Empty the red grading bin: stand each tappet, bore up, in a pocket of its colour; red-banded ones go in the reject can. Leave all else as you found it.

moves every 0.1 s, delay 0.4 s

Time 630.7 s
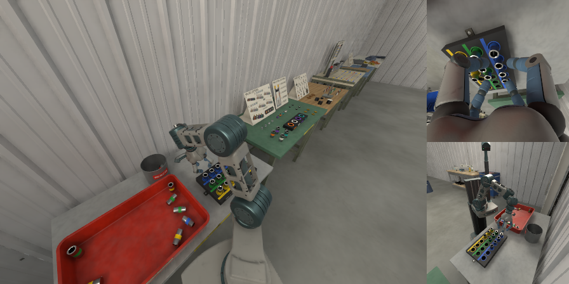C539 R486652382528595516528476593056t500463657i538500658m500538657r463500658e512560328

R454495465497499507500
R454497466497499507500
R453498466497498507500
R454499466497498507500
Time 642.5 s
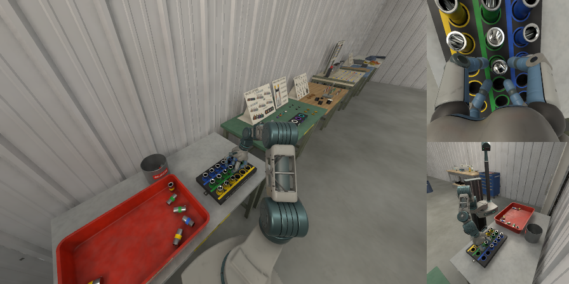C539 R535676401471595492511511599051t500462657i539500657m500533656r468500656e561574348

R474481489506487498500
R469488487507484497500
R466492486508483497500e485491482
R464494485508483496500
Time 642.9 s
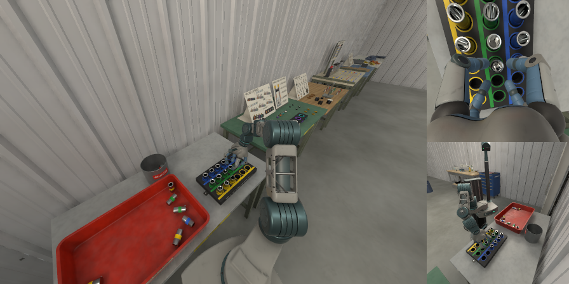C539 R533667400472596494508509599054t500463657i537500657m500536657r464500657e559570344

R465495485508483496500
R463496485508482496500
R464497485507482496500
R464497485507482495500
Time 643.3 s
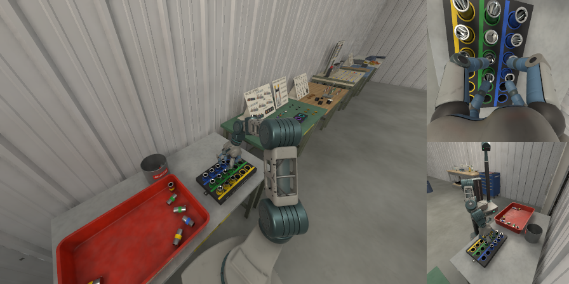C539 R521661395476597498487499599056t500462657i538500657m500537657r462500657e554564336

R464498486507482495500
R464498485507482495500
R464498485506483494500
R464499485506483494500
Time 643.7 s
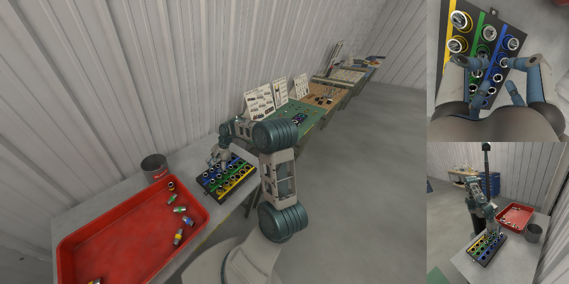C539 R507659389481598504462489592056t500462657i538500657m500537657r462500657e546561330

R463500485506482494500
R464500485506482494500
R464501485506482493500
R464502485505482493500
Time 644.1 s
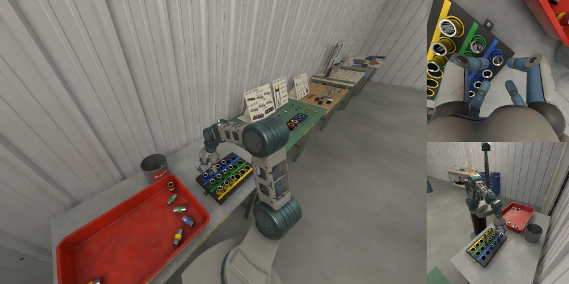C539 R492658383487599509439485578056t500462657i538500657m500537657r462500657e538560326

R464502485505482493500
R464502486505483493500
R464502486505483492500e470509497
R464503485504482492500
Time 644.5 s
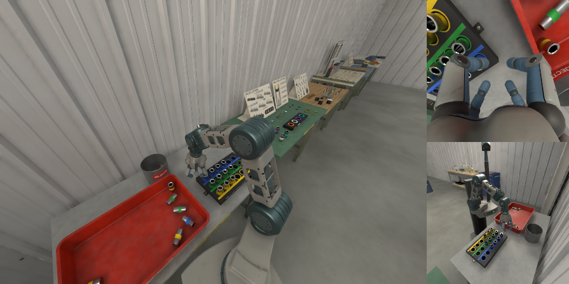C539 R477659377493599515420485558056t500462657i538500657m500537657r462500657e528559324

R465504484504483492500
R464505485504483492500
R464506486504483492500
R469507487503484492500
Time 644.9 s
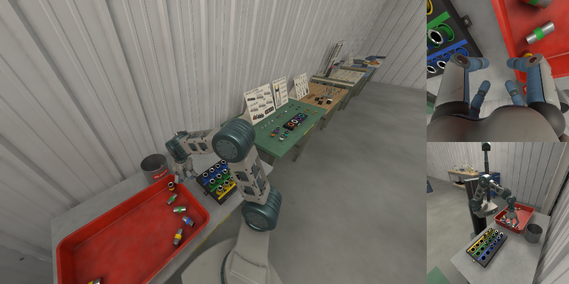C539 R462659371499598521407491535056t500462657i538500657m500537657r462500657e517562323

R473508488503486493500
R480507492502491495500
R489505496501495497500
R496503498
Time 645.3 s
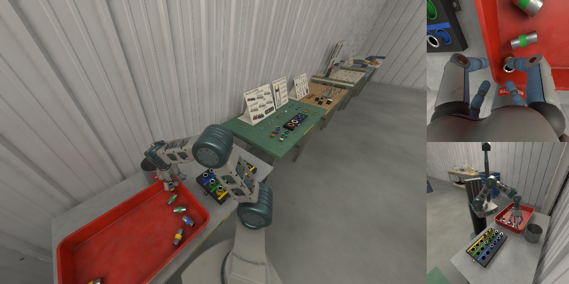C539 R448662365504596526401501510056t500462657i538500657m500537657r462500657e502565322

R499501499
hold
hold
R500505500
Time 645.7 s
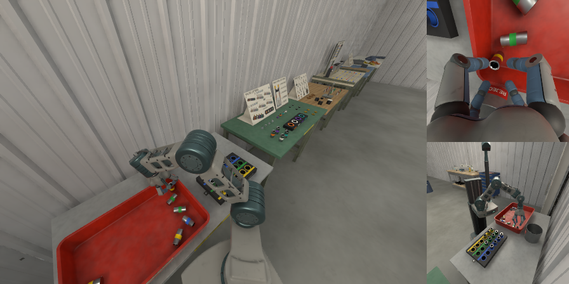C539 R439664361508595529401510496056t500462657i538500657m500537657r462500657e492568320

R500510500
R500518501
R499523501500499500500
R499524501
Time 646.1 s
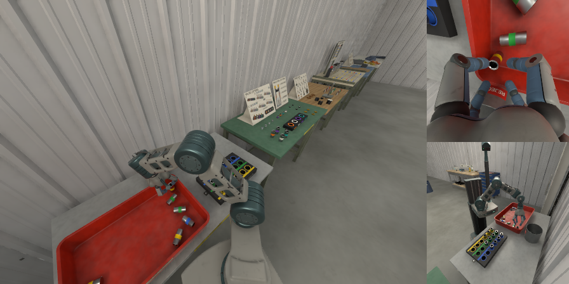C539 R439665361508595529401509495056t500462657i538500657m500537657r462500657e492569320

R499520500t500505500i494500500m500495500r505500500
R500514500t500511500i488500500m500489500r511500500
R500508500t500511500i488500500m500489500r511500500
R500504500t500500499i499500500m500496500r504500500
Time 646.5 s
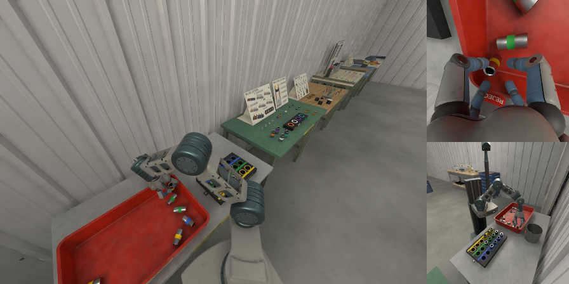C539 R439673361508595530401510494056t500462657i538500657m500537657r462500657e489571321

Rt500502498i498500498m500499498r504500498
Rt500505497i494500496m500495496r509500495
Rt500508497i490500495m500491495r512500494
Rm500493497
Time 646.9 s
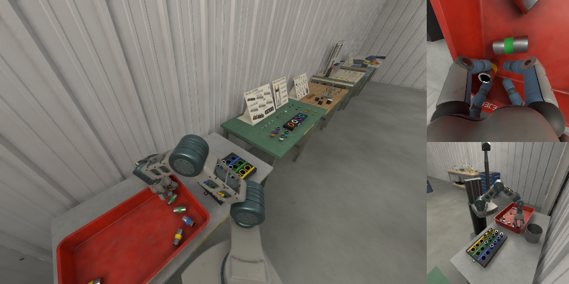C539 R439678361508595530401510494040t500469658i527500658m500528657r468500658e487574322

R500499500t500509498i494500498m500495499r512500496
R500496500t500508498
R500492500i499500500
R500486500
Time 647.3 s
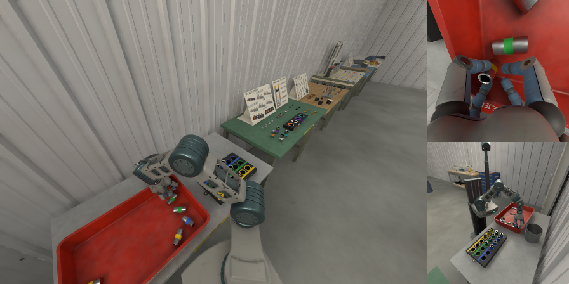C539 R439678361508595530401510494034t500469656i521500654m500522653r469500656e487574322

R500479500
R500473500
R500470500
R500472500
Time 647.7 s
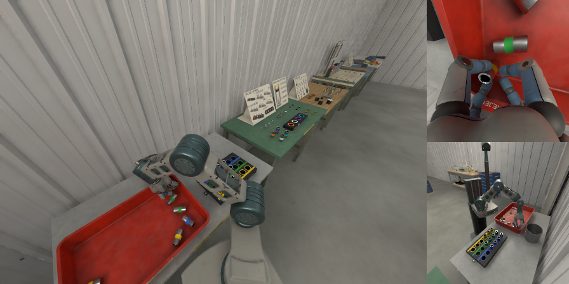C539 R439676361507595529401510494030t500470657i518500652m500519653r469500657e487573321

R500477500
R500484500
R500490500
R500495500
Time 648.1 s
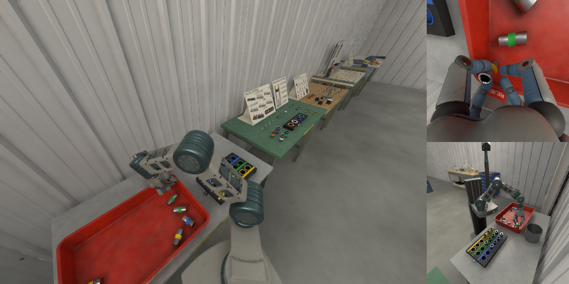C539 R439665361507595529401509494030t500470657i518500652m500519653r469500657e491569320

R500498500
hold
hold
R502492500
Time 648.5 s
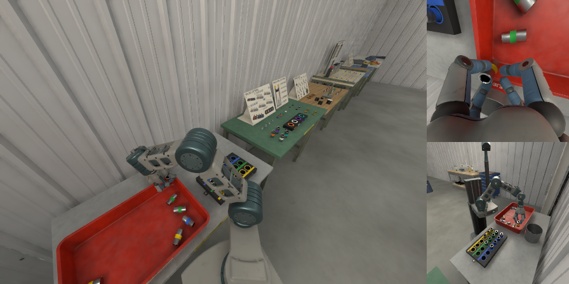C539 R439659361507595529401509494030t500470657i518500652m500519653r469500657e493566319

R507485501500499500500
R519478503500495500500
R532476506499491499500
R545478508499488499500
R553484509499487499500
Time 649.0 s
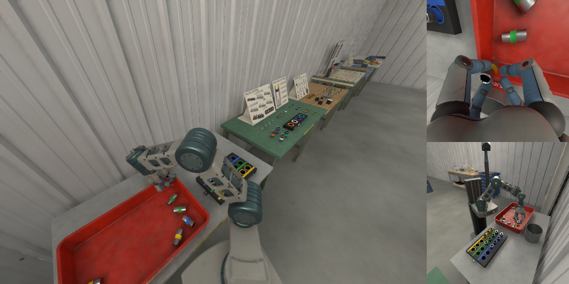C539 R439658361507595529401510494030t500470657i518500652m500519653r469500657e493566319

R558489510499486499500
R558492510498485499500
R558495510498485499500
R558497510499486498500
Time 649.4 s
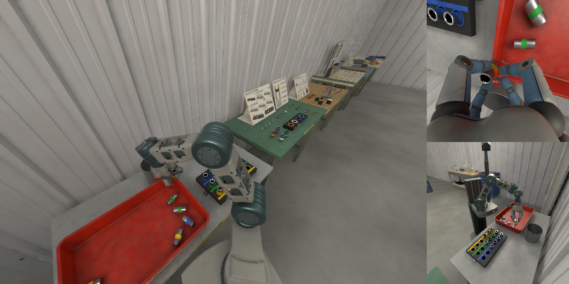C539 R451649364505595529402510483030t500470657i518500652m500519653r469500657e507560318

R558500511500486499500
R558502511499485499500
R559504510499485499500
R558505510500486499500
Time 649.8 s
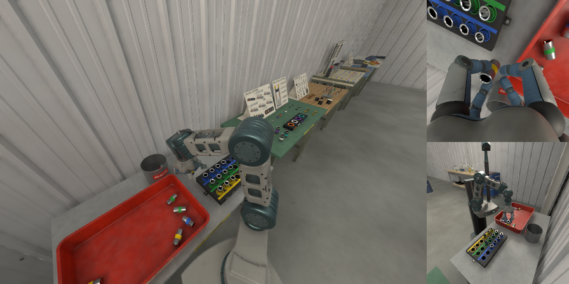C539 R474646368499596528408510462030t500470657i518500652m500519653r469500657e530555315

R557507510501486499500
R557510511501486499500
R557513510500485500500e521503494
R555515510500485500500e519504498
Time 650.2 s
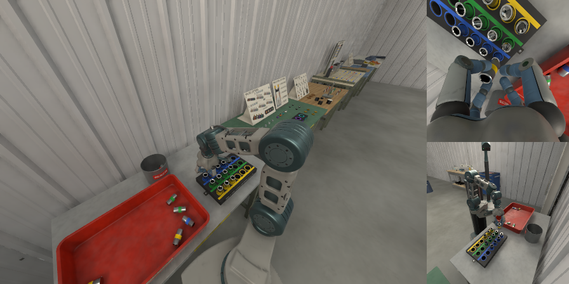C539 R498647373495596527418511443030t500470657i518500652m500519653r469500657e547553309

R553518509501486500500e516504503
R546521509502488500500e514505508
R533524506501491500500
R521524503501494499500
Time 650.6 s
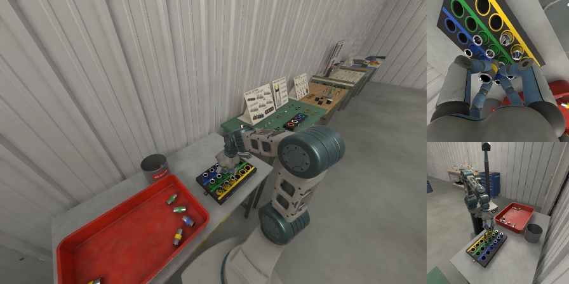C539 R522652377490596525432512428030t500470657i518500652m500519653r469500657e557553304

R509519501
R503513500
R501506500
hold
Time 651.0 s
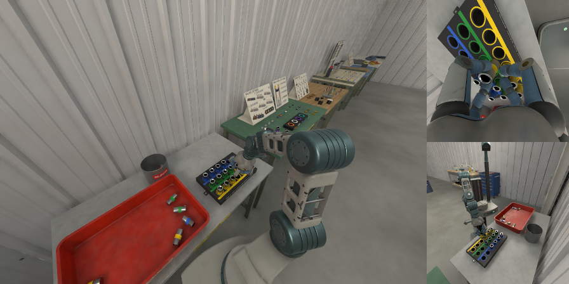C539 R541660381485596524446512417030t500470657i518500652m500519653r469500657e563555308

R499499500
hold
hold
hold
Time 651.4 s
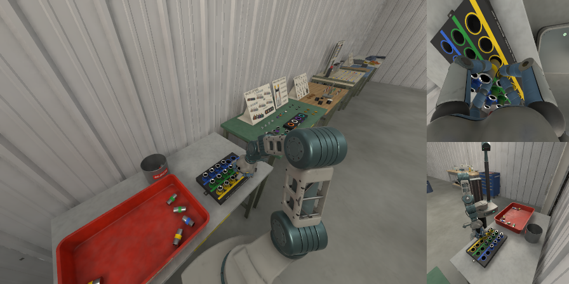C539 R543666381485596524448513416030t500470657i518500652m500519653r469500657e563557312

R500505500501500502500
R500511500
R500512500501500502500
R499510500501500501500
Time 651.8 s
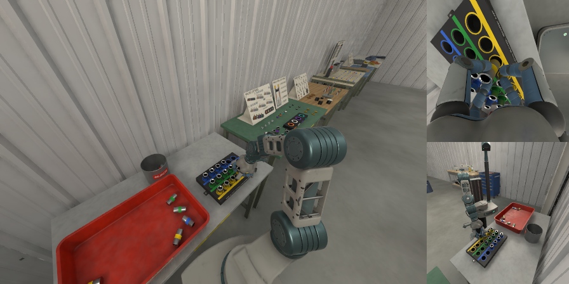C539 R543666381485596524448513416030t500470657i518500652m500519653r469500657e563557312

R500510500
R500512500t500506498r509500497
R500511500t500502499r503500499
R500509500t500499500i501500500m500501500r499500500
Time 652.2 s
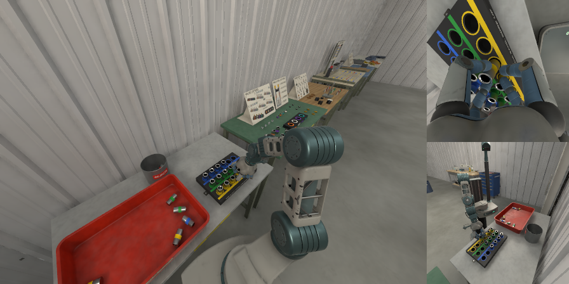C539 R543670381483595525448513416030t500470657i518500652m500519653r469500657e563558314

R500505500t500497500i503500500m500503500r497500500
Rt500496500i505500501m500505501r496500500
hold
Ri503500500m500503500
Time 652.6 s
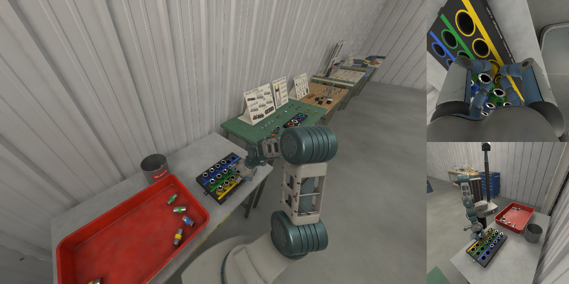C539 R543675381483595525448513416030t500469657i518500652m500519653r468500657e563559317

hold
R500496500
R500489500t500501500
R497481498
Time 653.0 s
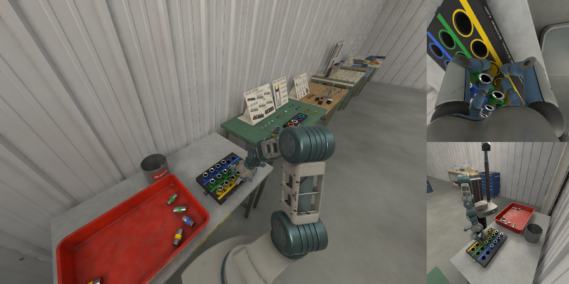C539 R543676381483595526448513416038t500465657i522500653m500522653r464500657e563560318

R492473494
R482473486499499499500t500496500i511500503m500510502r498500500
R472478478498499498500t500495500i513500503m500513503r497500500
R463486472498499498500i513500503m500512503
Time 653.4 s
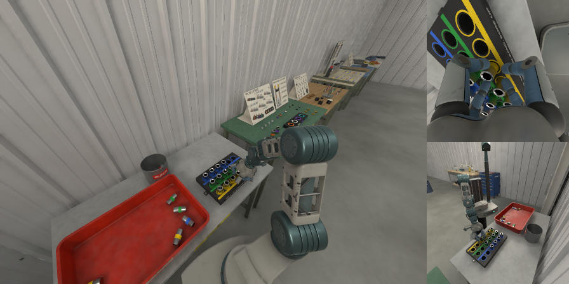C539 R543673381483595526448513416040t500465657i523500653m500524653r463500657e563559317

R457492468497498498500i508500502m500508502
R454496465497498498500i505500502m500505502
R454498465497498498500
R454499465497498498500
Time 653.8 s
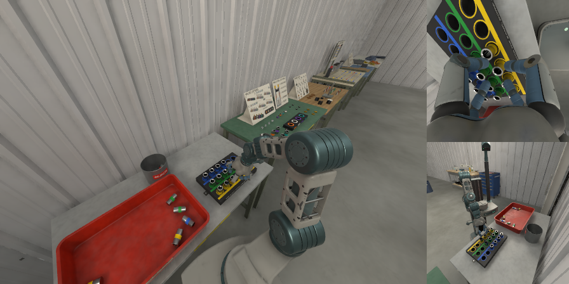C539 R534663374484596525449513415053t500462657i533500655m500533655r462500657e561555307

R454499465497498498500
R454499465498498498500
R454499464498498498500e484501505
R454500464497498499500e479502506
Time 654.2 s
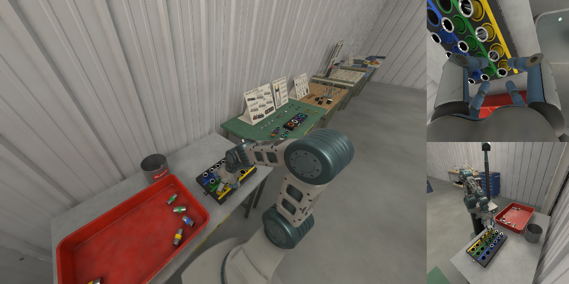C539 R516662360487597521451512414060t500461657i539500657m500539657r461500657e558553301

R454501464497498499500
R453501465497498499500
R453501465497498498500
R454501464497498498500
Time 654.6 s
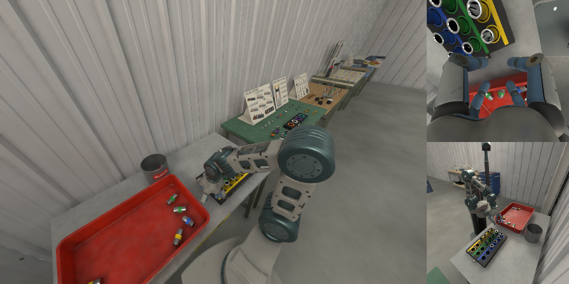C539 R497661345489598518453511412060t500461657i539500657m500540658r461500657e553553303

R454502464497498499500
R454502465497498499500
R454502465498498499500
R454503465498498499500
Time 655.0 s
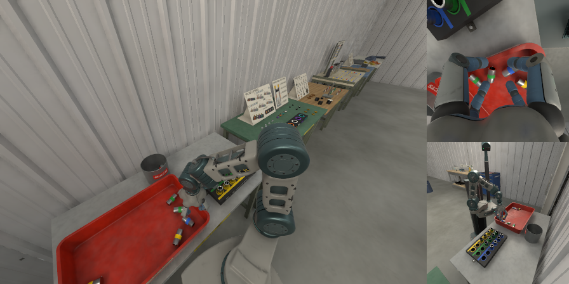C539 R478662330492599514456509411060t500461657i539500657m500540658r461500657e541554306

R454503464497498499500
R455503465497498499500
R454504465497498499500
R454505464498498499500
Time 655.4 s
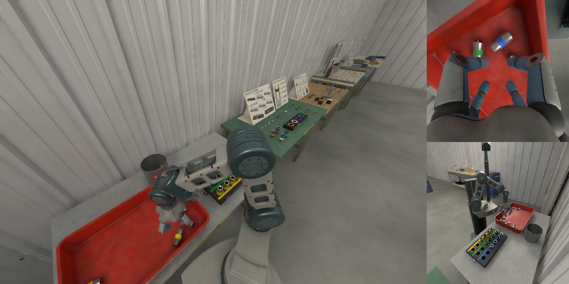C539 R459663315494599511458507410060t500461657i539500657m500540658r461500657e524556307

R454505465498498499500
R455505465497498499500e458519488
R455505465497498499500e459521487
R455506465497498499500
